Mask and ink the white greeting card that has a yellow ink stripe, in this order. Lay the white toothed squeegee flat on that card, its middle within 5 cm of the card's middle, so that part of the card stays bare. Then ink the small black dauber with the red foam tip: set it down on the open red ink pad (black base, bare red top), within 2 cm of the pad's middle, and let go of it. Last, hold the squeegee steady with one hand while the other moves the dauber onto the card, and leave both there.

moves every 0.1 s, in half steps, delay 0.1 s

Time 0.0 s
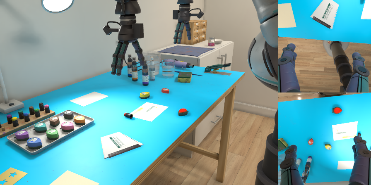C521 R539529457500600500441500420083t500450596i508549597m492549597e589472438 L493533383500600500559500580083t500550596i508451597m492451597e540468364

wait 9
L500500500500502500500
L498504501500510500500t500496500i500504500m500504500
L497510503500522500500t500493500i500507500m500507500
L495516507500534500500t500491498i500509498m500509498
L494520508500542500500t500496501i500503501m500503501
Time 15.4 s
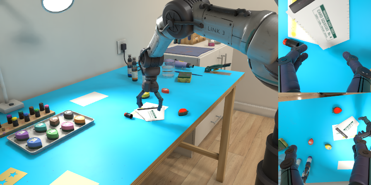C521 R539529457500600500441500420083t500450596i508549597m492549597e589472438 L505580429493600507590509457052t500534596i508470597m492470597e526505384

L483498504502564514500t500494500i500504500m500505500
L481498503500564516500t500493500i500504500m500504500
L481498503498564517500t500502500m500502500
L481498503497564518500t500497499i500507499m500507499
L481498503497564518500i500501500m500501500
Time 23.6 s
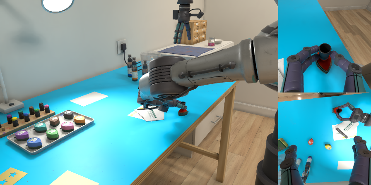C521 R539529457500600500441500420083t500450596i508549597m492549597e589472438 L535585438573547550556500417015t500513596i508486596m492487597e514537370

Lt500507500i500493500m500493500
Lt500508500i500492500m500492500
Li500495500
Lm500496500
hold
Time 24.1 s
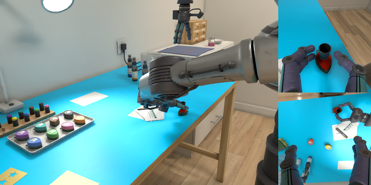C521 R539529457500600500441500420083t500450596i508549597m492549597e589472438 L536585438573547550556500417030t500521596i508479596m492480597e515537370

hold
hold
Rt500503500i500497500m500497500 L491490492
Rt500507500i500493500m500493500 L480482485
Rt500510500i500490500m500490500 L468472480
R500502497501498502500t500511500i500489500m500489500 L456466479
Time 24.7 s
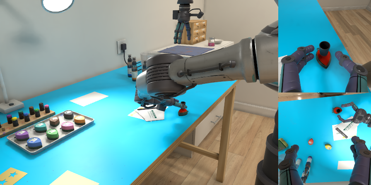C521 R539529457500600500441500420078t500455596i508544597m492544597e589472438 L533583436573547550556500417032t500522596i508479596m492478597e513536368

R502516490502496506500t500509500i500489500m500489500 L442462486495496504500
R502536480503492510500t500507500i500489500m500489500 L434464496492488509500
R504558471504486515500t500506500i500489500m500489500 L442478499484476518500
R505574462508484519500t500505500i500489500m500489500 L453496503478466526500
R504586455511482522500t500506500i500496500m500496500 L461504504478462529500
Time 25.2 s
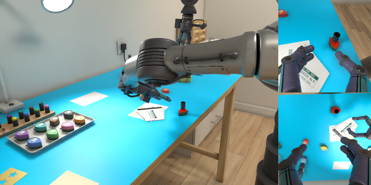C521 R539538453491600503447498415050t500467597i508528597m492528597e590471438 L517575434561558554566499425032t500522596i508479596m492478597e509527364

R504594452512478524500t500507500i500495500m500495500 L464506501482462528500
R506592454512478524500t500508500 L469506500486464524500
R504584458511482522500t500501500i500495499m500495499 L473506502490466522500
R502574465510486518500t500515496i500486496m500486496 L476508502493470519500
R503566472509488514500t500502500i500500499m500500499 L480510501496476517500
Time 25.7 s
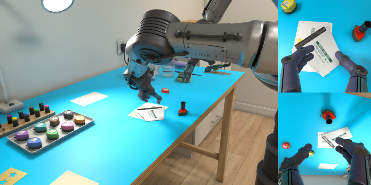C521 R540562441470595510463498407035t500475597i508521597m492521597e582473431 L508577435526576559587508451032t500522596i508479596m492478597e508515364

R503556482505492509500t500501500i500503501m500503501 L487520500499484511500
R502546490502496506500t500496501 L493528501499490506500
R499534496 L496528501
R499524498i500501500m500501500 L500520500
R500514500 L502510499
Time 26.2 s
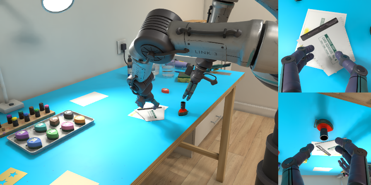C521 R540575437464593512468500405033t500478596i508521597m492521597e570482422 L505583435515578560591513461032t500522596i508479596m492478597e509514367

L500504500
hold
hold
R496510501 L503508500t500498500i500501501m500502500
R490522503 L503518500t500495500i500504501m500505500
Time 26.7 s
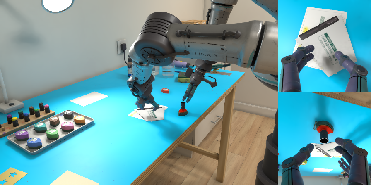C521 R540576437464593512468500405033t500478596i508522597m492522597e569483422 L505585435515578560591514460032t500522596i508479596m492478597e509516367

R488526505502500499500 L500522500t500495499i500503500m500504499
R490526503 L500520500498500501500t500499500i500501500m500501500
R493520504e491520511 L501514502t500499500i500501500m500501500
R495514504 L501510502t500495499i500505499m500504499
Lt500499500i500502500m500501500
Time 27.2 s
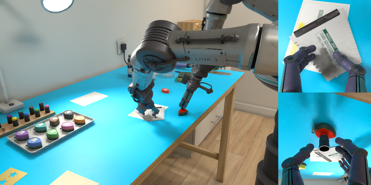C521 R537583439465593512468500405033t500478596i508522597m492522597e565489423 L505590435514579560591514460025t500518596i508482597m492482597e510520368

Lt500497499i500503499m500503499
R500500500 Lt500502501i500499500m500500501
hold
Rt500502500i500498500m500498500 Lt500503501
Rt500505500i500495500m500495500 Lt500503501
Rt500509500i500491500m500491500 L502504499t500503501
Rt500511500i500489500m500489500 Lt500503501
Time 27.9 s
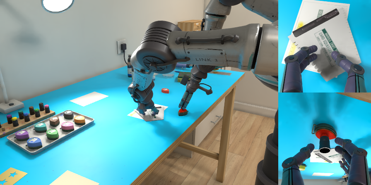C521 R537583439465593512468501405030t500479596i508520597m492520597e565490424 L505590435514579560591514460021t500516596i508484596m492484597e510520368

Rt500505500i500497500m500497500 L502504499500500500500
Rt500507498i500495499m500495499 Lt500504501m500499500
Rt500501500i500497500m500498500
Rt500501500i500498500
Rt500505498i500496498m500496498 Lt500505501
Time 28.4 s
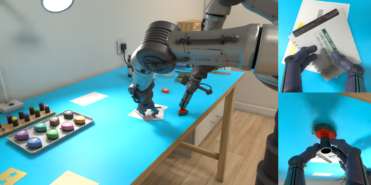C521 R537583439465593512468501405013t500488596i508512597m492512597e565490424 L505590435514579560591514461021t500516596i508483596m492484597e510520368

Rt500511495i500493497m500493497
Rt500513494i500491496m500492496 Lm500498501
Rm500492497
Lt500506502
Ri500491497
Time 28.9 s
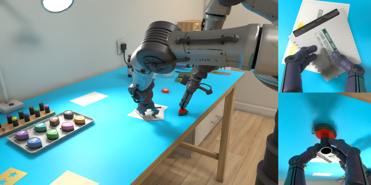C521 R537583439465593512468501405010t500490595i508511596m492511596e565490424 L505590435514579560591514461022t500517596i508483596m492484597e510520368

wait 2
L500504500t500505501
hold
Lm500501500
hold
Lm500501499
hold
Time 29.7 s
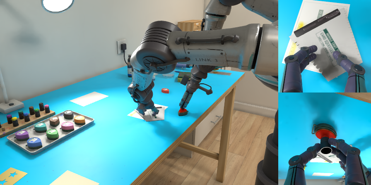C521 R537583439465593512468501405010t500490595i508511596m492511596e565490424 L505589435514579560591514461024t500519596i508483596m492482597e510520368

L502502499
Lt500503500
hold
Lt500502500
hold
Lt500501501
R500498500
R497488500 Lt500500501
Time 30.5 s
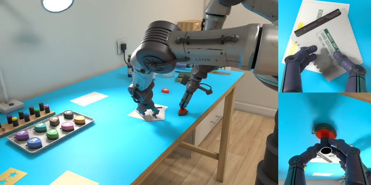C521 R537583439465593512468501405010t500490595i508511596m492511596e565490424 L505590435514579560591514461024t500519596i508483596m492483596e510520368

R493480504
R477480514499500498500
R461488525497500497500
R446496535498500494500
R435500541498500494500
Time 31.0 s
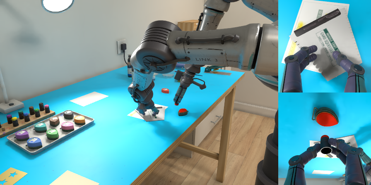C521 R531580442466594511468500405010t500490595i508511596m492511596e567488428 L505589435514579560591514460023t500518596i508483596m492483596e510520368

R429500543498500494500 Lt500501500
R431500545498500494500
R437502543498500494500 Lt500501500
R444502536499500496500 Lt500501500
R453506531499500496500
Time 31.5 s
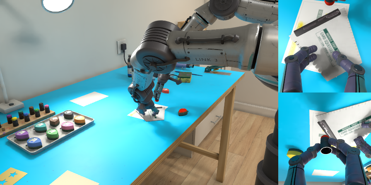C521 R513580454472596509468500405010t500490595i508511596m492511596e566501440 L505590435514579560591514460023t500518596i508483596m492483596e510520368

R462514524 Lt500500501
R477522514
R490524506500500500500
R497522503 Lt500501500
R498516501
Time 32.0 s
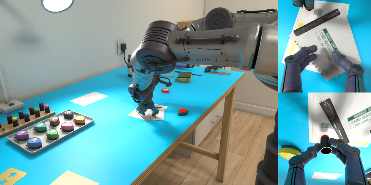C521 R507585458474596508468500405010t500490595i508511596m492511596e564515441 L505590435514579560591514460022t500517596i508483596m492483596e510520368

hold
hold
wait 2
Rt500508497i500493497m500494498 Lt500502500
Rt500503499i500497499m500498499
Rt500499500i500501500m500501500
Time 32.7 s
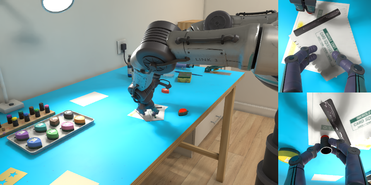C521 R507587458474596508468500405010t500490595i508511596m492511596e564517441 L505590435514579560591514460022t500517596i508483596m492483596e510520368

Lt500502501
Rt500499500i500501500m500501500
Ri500501500m500501500
Rt500497500i500503500m500503500
Rt500493500i500506500m500506500
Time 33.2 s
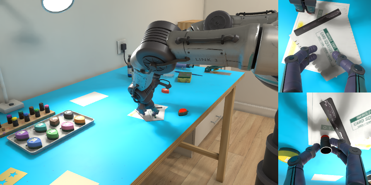C521 R506587458474596508468500405014t500488596i508513597m492513596e564517441 L505590435514579560591514460023t500517596i508483596m492483596e510520368

hold
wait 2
Rt500499500m500501500
hold
hold
R504486499
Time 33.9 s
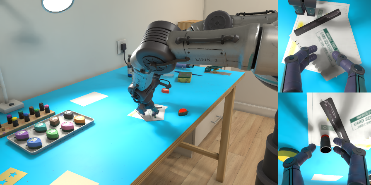C521 R507587458474596508468500405027t500481596i508519597m492519596e564517441 L505590435514579560591514460023t500517596i508483596m492483596e510520368

R507470496
R515456496
R523446496 L500500500
R536442496 L500490500t500502501
R549444496 L502478499
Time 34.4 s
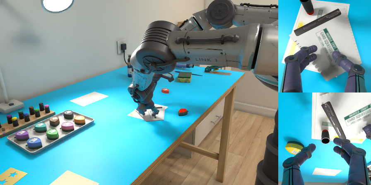C521 R509578458474596509468500405027t500480596i508519597m492519596e566506442 L505590435514579560591514460023t500518596i508483596m492483596e510520368

R554450496 L503464495t500499500
R549458496 L504454486
R541466497 L507446471
R534472497 L511444460
R527478498 L513448453
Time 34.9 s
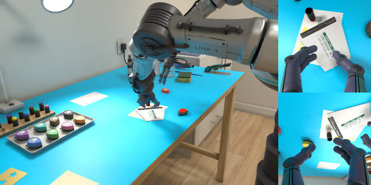C521 R521566457474596509468500405027t500480596i508519597m492519596e575488443 L506581433514579560591514460023t500518597i508483596m492483596e509510365

R520482499 L513450453
R512490498 L512456456
L510462463
L509468467
L507472474
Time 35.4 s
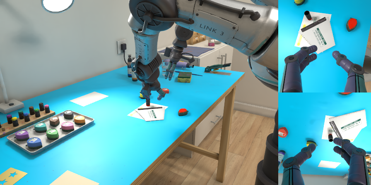C521 R526562456474596508468500405027t500480596i508519597m492519596e578484443 L509567420514579560591514461023t500518596i508483596m492483596e508496354

L506478479
L504484483
L502490490
hold
hold
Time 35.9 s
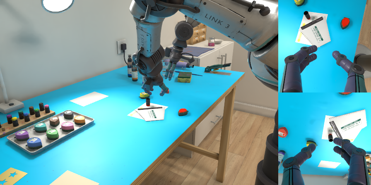C521 R526562456474596508468500405027t500480596i508519597m492519596e578484443 L510562415514579560591514461023t500518596i508483596m492483596e510490349

hold
hold
hold
hold
L500500500
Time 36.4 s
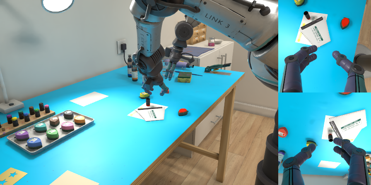C521 R526562456474596508468500405027t500480596i508519597m492519596e578484443 L510562415514579560591514461023t500518596i508483596m492483596e510490349

hold
hold
hold
hold
hold
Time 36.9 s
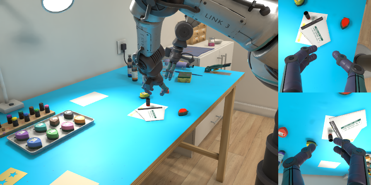C521 R526562456474596508468500405027t500480596i508519597m492519596e578484443 L510562415514579560591514460023t500518596i508483596m492483596e510490349

done
